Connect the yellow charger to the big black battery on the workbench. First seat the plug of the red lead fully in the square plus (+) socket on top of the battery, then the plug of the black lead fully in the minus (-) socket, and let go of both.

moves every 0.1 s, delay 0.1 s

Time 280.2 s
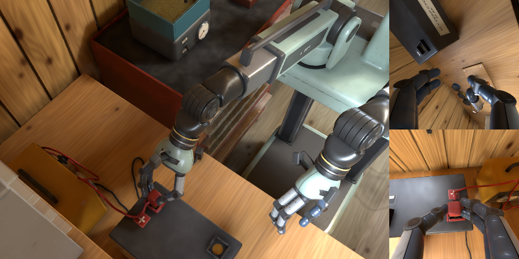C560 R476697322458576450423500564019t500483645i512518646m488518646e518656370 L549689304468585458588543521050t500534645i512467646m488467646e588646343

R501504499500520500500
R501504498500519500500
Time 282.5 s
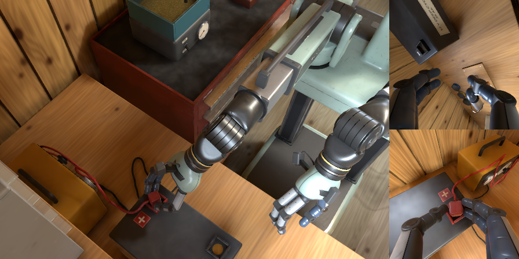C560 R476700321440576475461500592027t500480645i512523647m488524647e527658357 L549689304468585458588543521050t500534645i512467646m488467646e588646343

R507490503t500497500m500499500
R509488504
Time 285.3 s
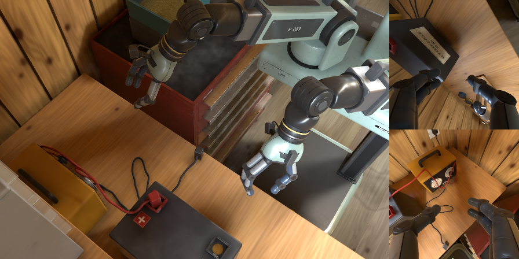C560 R461680384442580485476501597050t500466645i512533647m488533647e518641402 L535697329472586457594534506050t500534645i512467646m488467646e577651361

R479492573501508498500 L465528568495517487500
R480492570501508498500 L465530567494517487500
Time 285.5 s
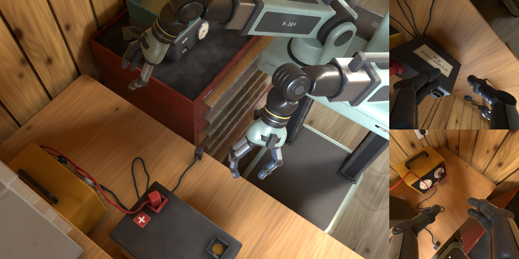C560 R457679397443581488480500598050t500466645i512533647m488533647e514640410 L529702341474587457596527495050t500534645i512467646m488467646e570654370

R482493564 L464533565494518487500
R485494555501504499500 L464536564495518487500
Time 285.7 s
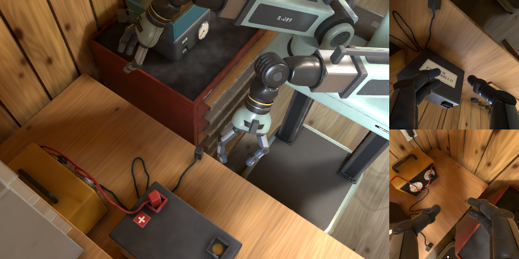C560 R453677412443582491485500599050t500466645i512533647m488533647e509638422 L521708355477587456597516482050t500534645i512467646m488467646e560660384

R488495543 L465540560495517488500
R491496532 L466542556496515490500
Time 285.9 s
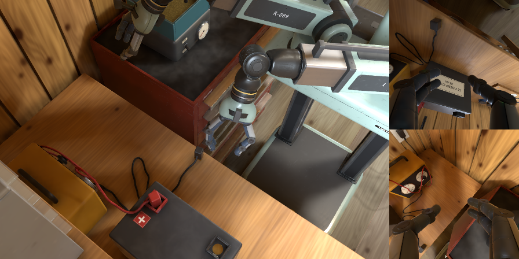C560 R450677420443582492487500599050t500466645i512533647m488533647e507637429 L515715365479587456596508472050t500534645i512467646m488467646e553664392

R495497518 L469543546497511492500
R498498508 L473541536498507495500
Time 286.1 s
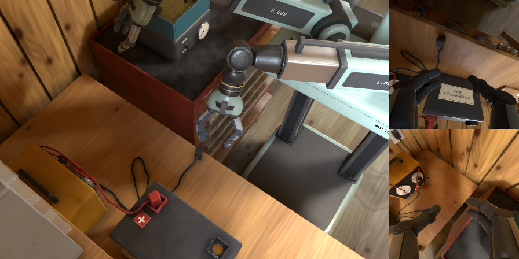C560 R449676424443582492487500599050t500466645i512533647m488533647e506637432 L509722374481587455593502464050t500534645i512467646m488467646e546670400

L480534523
L486526514
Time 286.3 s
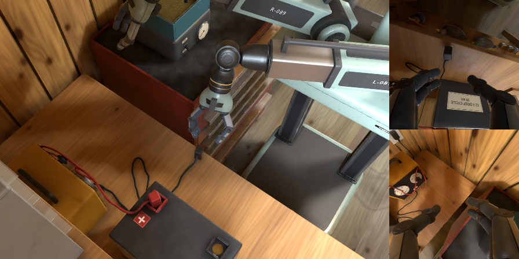C560 R449676425443582492487500599050t500466645i512533647m488533647e506637432 L506728378482587454593500462050t500534645i512467646m488467646e543673402

R501499499 L492516506501501500500
L496508502
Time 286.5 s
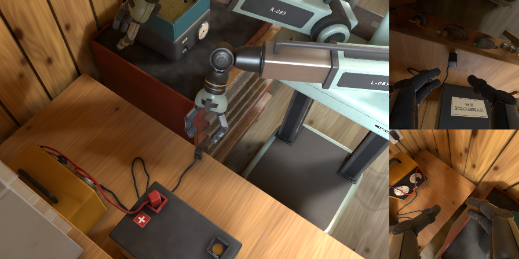C560 R449676425443582493487500599050t500466645i512533647m488533647e506637432 L504732381481587454592500462050t500534645i512467646m488467646e540678405

hold
hold
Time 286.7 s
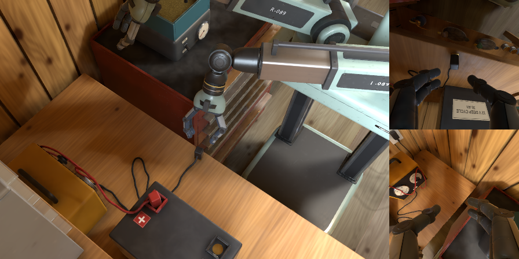C560 R449676425443582493487500599050t500466645i512533647m488533647e506637432 L503733381481587455592500461050t500534645i512467646m488467646e539679405

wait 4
R501499498
hold
hold
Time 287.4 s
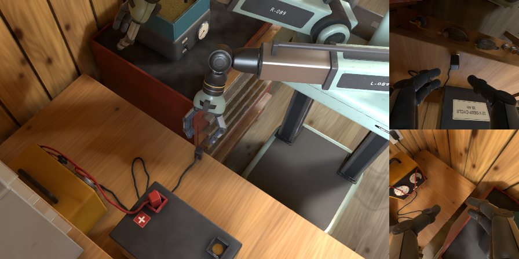C560 R449676425443582493487500599050t500466645i512533647m488533647e506637432 L503733381481587455592500461050t500534645i512467646m488467646e539679405

hold
L500507498t500495500i500504500m500504500
L500515496
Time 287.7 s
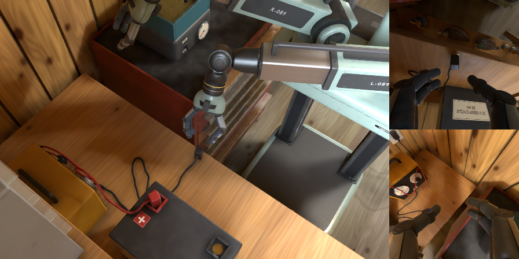C560 R449676425443582493487500599050t500466645i512533647m488533647e506637432 L503733381481587455592500461050t500534645i512467646m488467646e539679405

L499523493i500504500m500504500
L498526491500499500500t500495500i500504500m500504500
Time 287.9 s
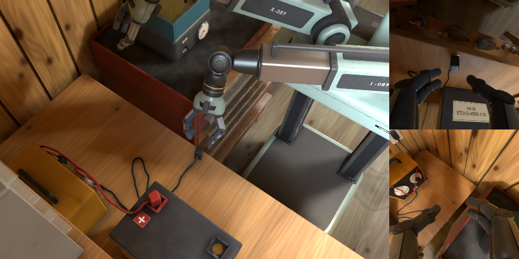C560 R449676425443582493487500599050t500466645i512533647m488533647e506637432 L503736380481587455592500461043t500530645i512470646m488470646e539683405

L497525491i500504500m500504500
L497522491i500502500m500502500
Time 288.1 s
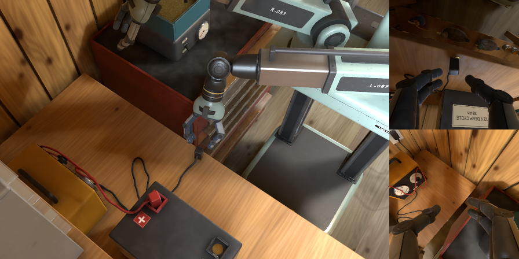C560 R449676425443582493487500599050t500466645i512533647m488533647e506637432 L502740379481587455592500461041t500529645i512471646m488471646e539685404

L498517492t500491498i500507499m500507499
L498512494t500498500i500501500m500501500
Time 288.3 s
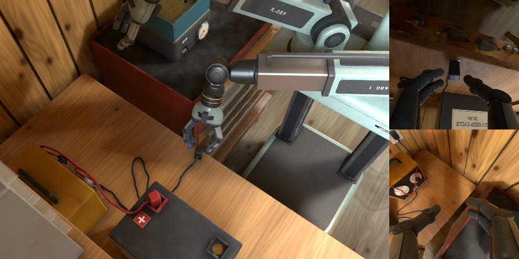C560 R449676425443582493487500599050t500466645i512533647m488533647e506637432 L502744378482587455592500462036t500526645i512473646m488473646e538688403

L499507496t500493498i500505499m500505499
Lt500504501i500499501m500499501
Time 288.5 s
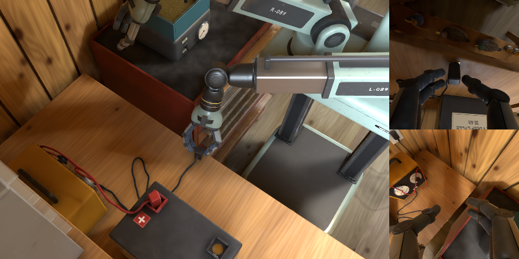C560 R449676425443582493487500599050t500466645i512533647m488533647e506637432 L501747376482587455592500462029t500522645i512476646m488476646e537691402

hold
hold
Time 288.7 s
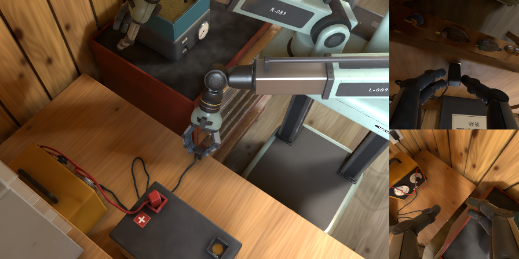C560 R449676425443582493487500599050t500466645i512533647m488533647e506637432 L501748376482587455592500462029t500522644i512476646m488476646e537691402

hold
Lt500496500i500505500m500505500
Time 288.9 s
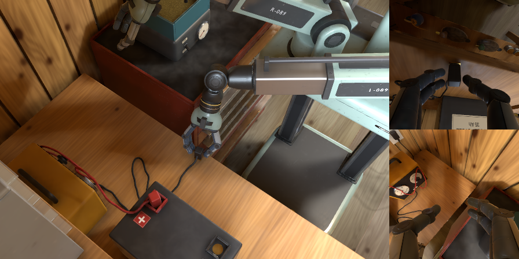C560 R449676425443582493487500599050t500466645i512533647m488533647e506637432 L501748376482587455592500462033t500525645i512475647m488475647e537691402

hold
Li500505500m500505500
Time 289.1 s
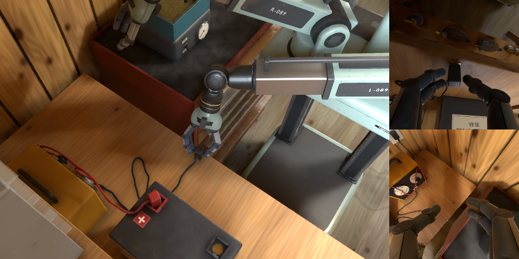C560 R449676425443582493487500599050t500466645i512533647m488533647e506637432 L501748376482587455592500462030t500524645i512477647m488477647e537691402

Lt500496500i500505500m500505500
Lt500496500i500505500m500505500
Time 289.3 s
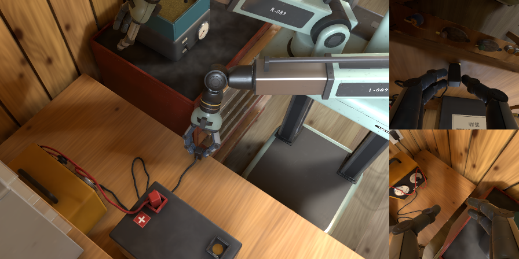C560 R449676425443582493487500599050t500466645i512533647m488533647e506637432 L501748376482587455592500462024t500521645i512480647m488480647e537691402

Lt500496500
Lt500496498i500504498m500504498
Lt500487495i500510496m500510496
Lt500480491i500515493m500515493
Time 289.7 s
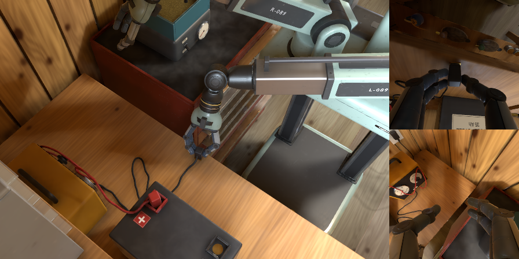C560 R449676425443582493487500599050t500466645i512533647m488533647e506637432 L501748376482587455592500462019t500519645i512483646m488483646e537691402

Lt500481492i500514495m500514495
Lt500481492i500515495m500515495
hold
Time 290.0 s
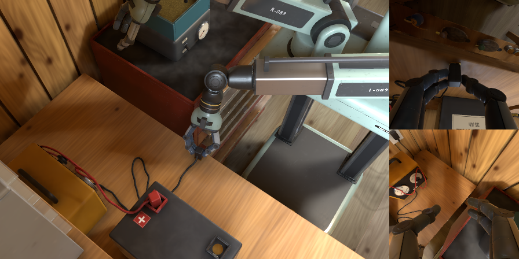C560 R449676425443582493487500599050t500466645i512533647m488533647e506637432 L501748376482587455592500462018t500519645i512483646m488483646e537691402

Li500515494m500515494
hold
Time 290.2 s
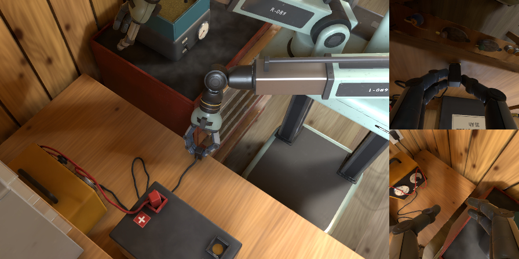C560 R449676425443582493487500599050t500466645i512533647m488533647e506637432 L501748376482587455592500462018t500519645i512483646m488483646e537691402

L501497499
L501488497t500482493i500514495m500514495
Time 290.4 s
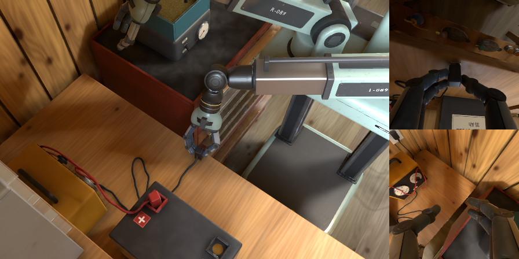C560 R449676425443582493487500599050t500466645i512533647m488533647e506637432 L501748376482587455592500462018t500519645i512483646m488483646e537691402

L502476495
L506460487500501500500
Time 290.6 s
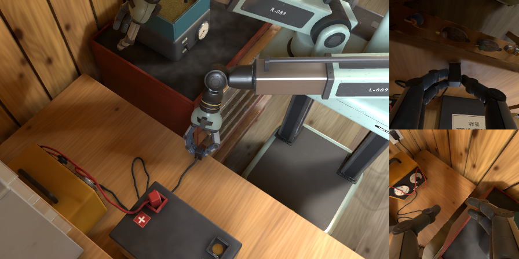C560 R449676425443582493487500599050t500466645i512533647m488533647e506637432 L501746376482587455592500462018t500519645i512483646m488483646e537689401

L510448479
L514441468499503500500
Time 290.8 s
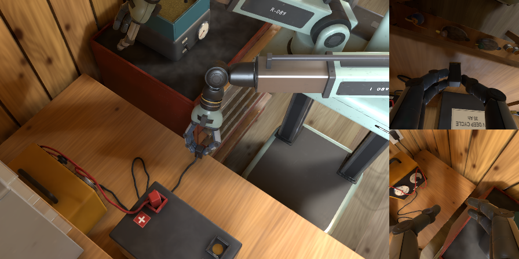C560 R449676425443582493487500599050t500466645i512533647m488533647e506637432 L502739374481587455592500461018t500519645i512483646m488483646e539682399

L515439460499505500500t500483493i500513495m500513495
L515441452499506500500
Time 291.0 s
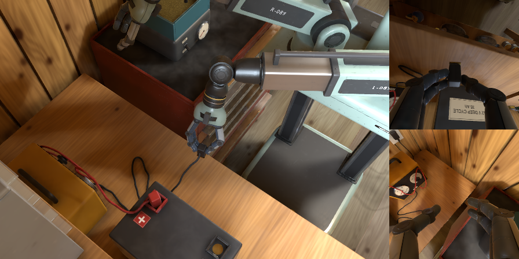C560 R449676425443582493487500599050t500466645i512533647m488533647e506637432 L504729369481587455592500460018t500519645i512483646m488483646e542674394

L515445447500506500500
L514449442500506500500
